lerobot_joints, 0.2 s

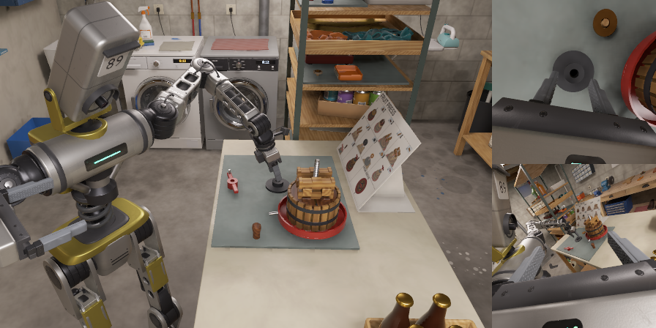R joints 32 45 21 118 -47 85 -8, 320 -213 413, 8 99 -7, 96 -9 -25, 110. L joints 67 116 -90 123 -111 61 73, 246 538 68, 16 25 -95, 85 -53 1, 53. Torso joints 481. Base. Camera 915 -430 836, -54 65 -53, 77 64 0
{"right_j1.pos": 32.0, "right_j2.pos": 45.1, "right_j3.pos": 21.0, "right_j4.pos": 118.3, "right_j5.pos": -47.4, "right_j6.pos": 85.4, "right_j7.pos": -8.4, "right_grip.pos": 100, "left_j1.pos": 67.2, "left_j2.pos": 116.2, "left_j3.pos": -89.8, "left_j4.pos": 122.6, "left_j5.pos": -110.5, "left_j6.pos": 60.9, "left_j7.pos": 72.8, "left_grip.pos": 48, "t1.pos": 480.6, "forward.pos": 0.0, "left.pos": 0.0, "turn_left.pos": 0.0}

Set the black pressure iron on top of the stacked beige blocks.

{"right_j1.pos": 32.0, "right_j2.pos": 45.1, "right_j3.pos": 21.0, "right_j4.pos": 118.3, "right_j5.pos": -47.4, "right_j6.pos": 85.4, "right_j7.pos": -8.4, "right_grip.pos": 100, "left_j1.pos": 67.2, "left_j2.pos": 116.2, "left_j3.pos": -89.8, "left_j4.pos": 122.6, "left_j5.pos": -110.6, "left_j6.pos": 61.0, "left_j7.pos": 72.9, "left_grip.pos": 48, "t1.pos": 480.6, "forward.pos": -0.3, "left.pos": 0.0, "turn_left.pos": 0.0}
